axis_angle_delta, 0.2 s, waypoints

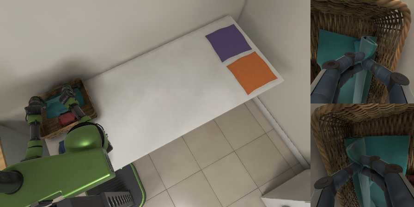R 701 -96 108, 33 -1 -94, -94 2 -33, 0, tips 0 -11 145, 12 3 146, -12 3 146. L 700 122 108, 33 1 -95, 94 4 33, 0, tips 0 10 145, 12 -3 146, -12 -4 146. Base. Camera -176 -404 1560, 34 -13 -93, -42 -90 -3

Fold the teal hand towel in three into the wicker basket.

right position: -1.4 0.0 -1.1; rotation: 0.46 0.89 -0.02 0.6; thumb: 0.0 3.1 -1.9; index: 0.0 -2.4 -1.4; middle: 0.0 -2.4 -1.4
left position: -1.4 0.0 -1.1; rotation: -0.65 0.76 0.02 0.5; thumb: 0.0 -3.2 -2.0; index: 0.0 2.4 -1.3; middle: 0.0 2.4 -1.4
